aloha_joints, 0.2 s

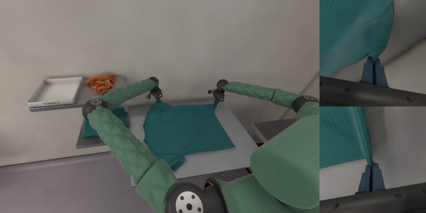R joints 89 42 -100 84 -90 79 -50, 898 -272 104, 0 0 -100, 100 4 0, 3. L joints 99 43 -109 87 101 -62 -16, 920 242 165, 15 -21 -97, 84 55 1, 4. Torso joints 698. Base. Camera -29 343 966, 73 -9 -67, -11 -99 2
[1.728, 0.747, -1.908, 1.511, 1.759, -1.088, -0.281, 0.03, 1.559, 0.727, -1.753, 1.467, -1.571, 1.375, -0.867, 0.03, 0.698, 0.000, 0.000, 0.000]

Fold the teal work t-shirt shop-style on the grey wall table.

[1.772, 0.755, -1.928, 1.552, 1.792, -1.157, -0.370, 0.02, 1.571, 0.749, -1.751, 1.512, -1.569, 1.387, -0.846, 0.01, 0.697, 0.000, 0.000, 0.000]
